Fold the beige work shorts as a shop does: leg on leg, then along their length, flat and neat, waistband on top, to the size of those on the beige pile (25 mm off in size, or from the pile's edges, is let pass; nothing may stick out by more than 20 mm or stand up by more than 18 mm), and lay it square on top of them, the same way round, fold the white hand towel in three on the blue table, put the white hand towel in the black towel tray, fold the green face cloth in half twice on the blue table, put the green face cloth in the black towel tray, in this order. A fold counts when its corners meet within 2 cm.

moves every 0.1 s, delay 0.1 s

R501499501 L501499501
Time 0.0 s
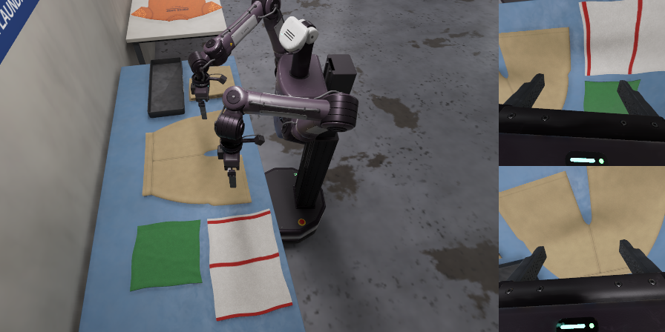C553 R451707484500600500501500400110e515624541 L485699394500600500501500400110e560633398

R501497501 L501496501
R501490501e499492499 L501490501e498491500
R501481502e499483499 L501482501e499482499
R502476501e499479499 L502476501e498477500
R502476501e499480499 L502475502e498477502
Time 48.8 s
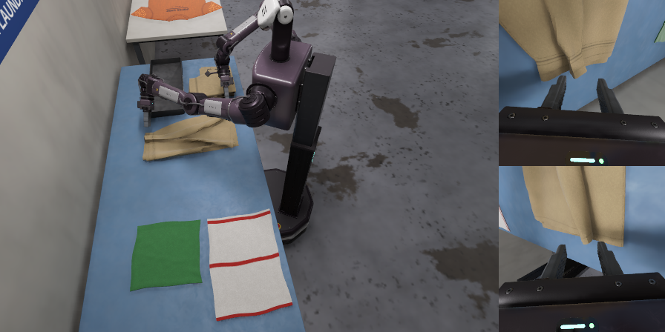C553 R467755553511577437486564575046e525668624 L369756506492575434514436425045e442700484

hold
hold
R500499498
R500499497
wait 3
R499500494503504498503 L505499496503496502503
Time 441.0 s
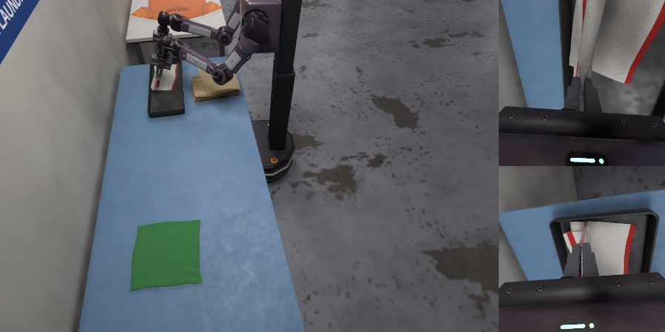C553 R358752666471596497595529511003e461727672 L363754606460591495591540510006e464724571

R508506500500501501500 L507504500
R508506501500502502500 L507504499500502500500
R509506501 L506503499
R510506501500502501500 L506505500500501500500
R509507501 L507505500500501500500
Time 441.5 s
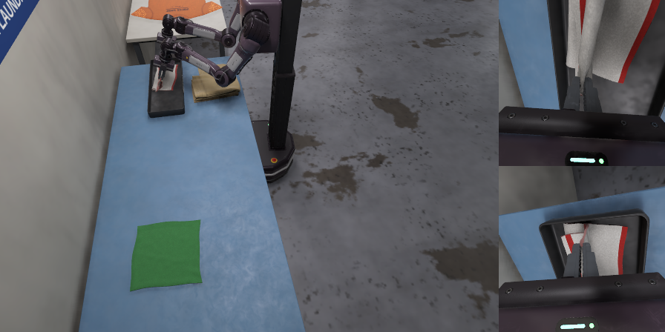C553 R362756666469595497595531508003e466730673 L366757606459591496591541507006e467727570

R509506501 L507504499500502500500
R509506500500501500500 L506504499
R509506500500502501500 L505505499500501500500
R508506501 L505505499
R507506501501501500500 L505504499500501500500
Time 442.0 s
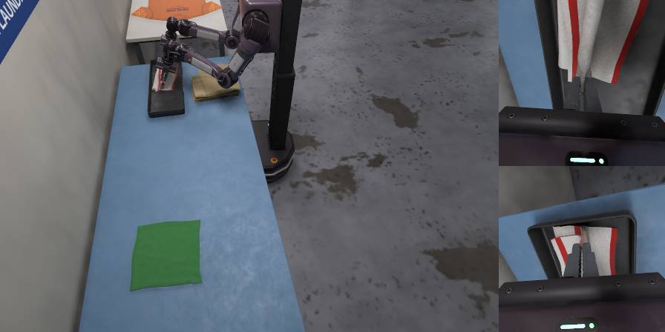C553 R367760667468595498594532506003e472733674 L369760607459591498591541505006e470728569

R507505500501501500500 L505504500
R506504500 L504504500500501500500
R506504500500501500500 L504503499
R505504500 L503503499500501501500
R505504500 L503503499
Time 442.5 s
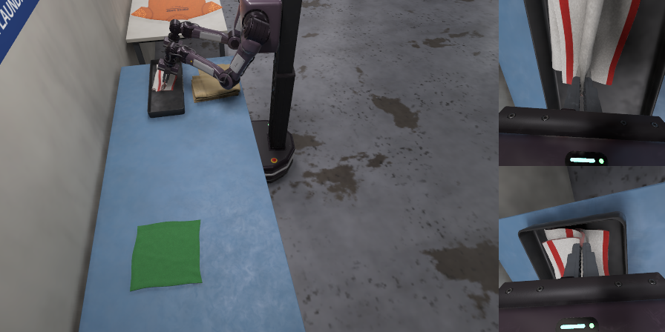C553 R370763667468595499594532504003e476734675 L371763607460591498591541504006e472730569

R505503500 L503503499500501500500
R504502500500501501500
hold
hold
hold
